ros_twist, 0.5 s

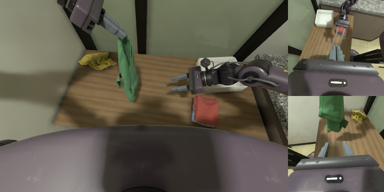R 403 -139 256, 12 84 -53, 99 -14 0, 45. L 436 67 491, 0 -71 -71, -100 -1 0, 2. Base. Head 0 64. Camera 117 -1 721, 43 0 -90, 0 -100 0

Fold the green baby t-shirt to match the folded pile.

right_twist: {linear: {x: 0.000, y: 0.000, z: 0.000}, angular: {x: 0.00, y: 0.00, z: 0.00}}
right_gripper: {position: 0.045}
left_twist: {linear: {x: 0.000, y: 0.000, z: 0.000}, angular: {x: 0.00, y: 0.00, z: 0.00}}
left_gripper: {position: 0.000}
cmd_vel: {linear: {x: 0.000, y: 0.000}, angular: {z: 0.000}}
head: {pan: 0.00, tilt: 0.00}
